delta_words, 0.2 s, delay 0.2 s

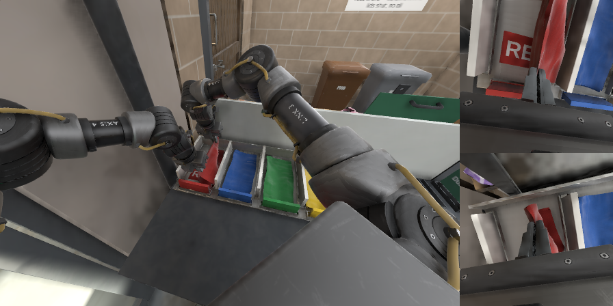R -75 473 602, 16 94 31, 97 -9 -25, 2. L -123 474 415, 17 93 32, 97 -9 -24, 2. Base. Head -32 43. Camera 564, 0 68 73, 100 0 0

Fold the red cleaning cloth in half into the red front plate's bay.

R left 16 down 17 away 4 tipaway 1 tipleft 3 close 2 L left 16 down 17 away 4 tipaway 1 tipleft 3 close 2 E501500
